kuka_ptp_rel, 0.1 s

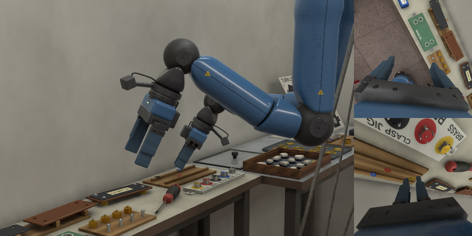R joints 0 2 90 15 -65 -30, 549 -168 68, 45 22 -86, -45 89 0, 20. L joints 30 -7 131 0 -100 -170, 402 401 231, 37 21 -91, 63 -77 8, 94. Torso joints 785. Base. Camera -159 1486 504, 39 -91 -16, -92 -40 -1

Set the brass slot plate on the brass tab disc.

R: PTP_REL {A1 -1.95, A2 -1.40, A3 1.54, A4 -3.03, A5 0.76, A6 6.24}
R: GRIP(18.0)
